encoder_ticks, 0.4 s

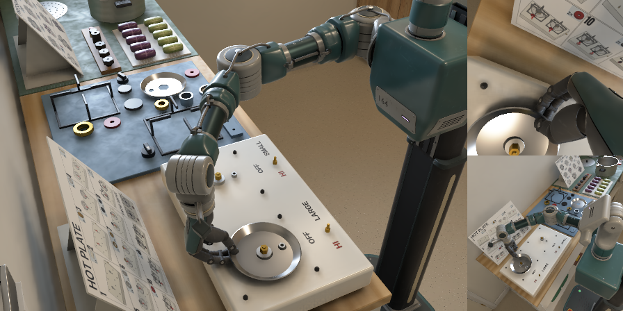R joints 87 3 -92 55 95 -90 67, 562 103 955, -67 18 -72, 69 -19 -70, 2, tips 16 37 124, 24 55 125, 7 53 125, -10 43 56, -22 42 51. Torso joints 707. Base. Camera 825 701 1767, -32 -69 -65, -90 43 -2
3038,2085,1002,2672,3133,1030,2810,2,16,37,124,24,55,125,7,53,125,-10,43,56,-22,42,51,707,0,0,2048

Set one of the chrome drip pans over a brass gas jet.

3038,2085,1002,2671,3133,1029,2809,9,16,36,123,24,59,125,6,61,125,-10,43,56,-21,42,51,707,0,0,2048
